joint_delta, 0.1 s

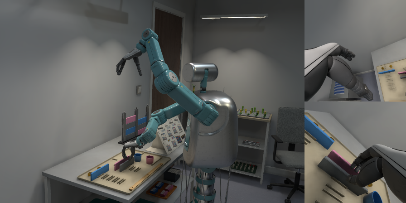R joints 69 -3 -95 80 18 -99 108, 506 31 73, 19 -8 -98, 90 -39 21, 19, tips 15 30 124, 21 64 125, 4 63 125. L joints 132 26 -63 70 79 -115 42, 478 184 624, 0 0 -100, -100 0 0, 96, tips 15 12 123, 21 -106 124, 4 -106 125. Torso joints 347. Base. Camera 264 1648 750, 6 -98 -18, -100 -7 4

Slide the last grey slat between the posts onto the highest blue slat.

R477497497479476519504501t500500499i500500500m500500500 L497502500504500501502500 T502 B500500500
